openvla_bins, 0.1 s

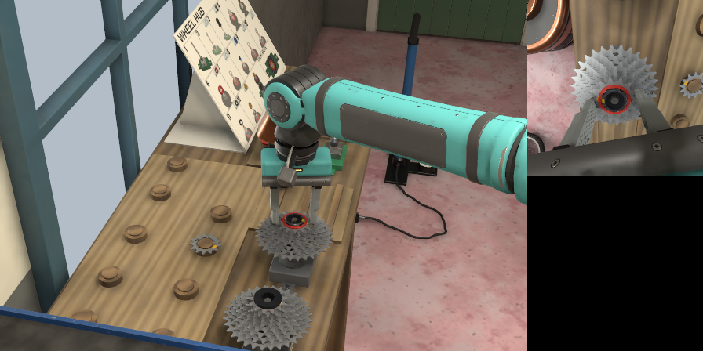R 52 66 1272, 0 83 56, -100 2 -2, 53. Base. Camera 896, 0 -82 -57

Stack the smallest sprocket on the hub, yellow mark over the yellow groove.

120 123 126 128 119 122 152 128 128 128
